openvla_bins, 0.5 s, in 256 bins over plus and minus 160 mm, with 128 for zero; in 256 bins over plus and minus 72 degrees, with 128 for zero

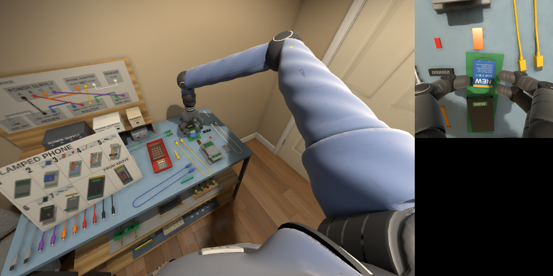R -102 -49 957, 1 70 72, -93 26 -25, 51, tips 0 -37 160, 15 36 162, -15 36 162. Base. Head -15 45. Camera 693, 0 -70 -71

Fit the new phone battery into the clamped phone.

129 135 135 128 128 128 85 128 128 128 128 128 128 128 128 128 128 128 128 128 128
